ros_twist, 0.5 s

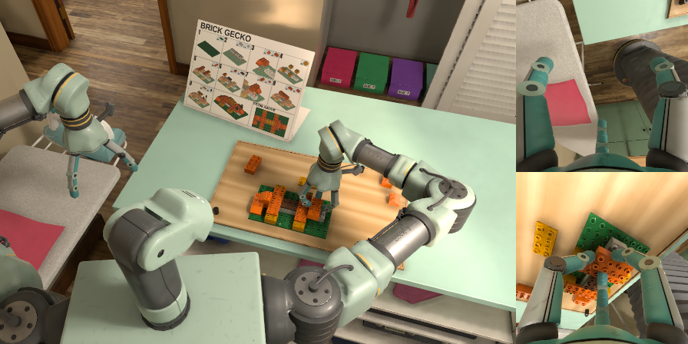R 451 -333 56, -3 7 -100, -93 36 5, 30, tips 0 -20 146, 21 12 146, -21 13 146. L 450 218 235, 0 0 -100, 0 -100 0, 142, tips 0 82 147, 71 -41 147, -71 -41 147. Base. Camera -209 -106 970, 65 -6 -76, -7 -100 2

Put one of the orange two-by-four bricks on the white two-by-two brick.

right_twist: {linear: {x: 0.001, y: 0.000, z: -0.002}, angular: {x: -0.07, y: -0.02, z: 0.00}}
right_gripper: {position: 0.037}
right_thumb: {thumb_x: 0.000, thumb_y: -0.020, thumb_z: 0.005}
right_index: {index_x: 0.042, index_y: 0.018, index_z: 0.016}
right_middle: {middle_x: -0.043, middle_y: 0.015, middle_z: 0.016}
left_twist: {linear: {x: 0.000, y: 0.000, z: 0.000}, angular: {x: 0.00, y: 0.00, z: 0.00}}
left_gripper: {position: 0.142}
left_thumb: {thumb_x: 0.000, thumb_y: 0.000, thumb_z: 0.000}
left_index: {index_x: 0.000, index_y: 0.000, index_z: 0.000}
left_middle: {middle_x: 0.000, middle_y: 0.000, middle_z: 0.000}
cmd_vel: {linear: {x: 0.000, y: 0.000}, angular: {z: 0.000}}
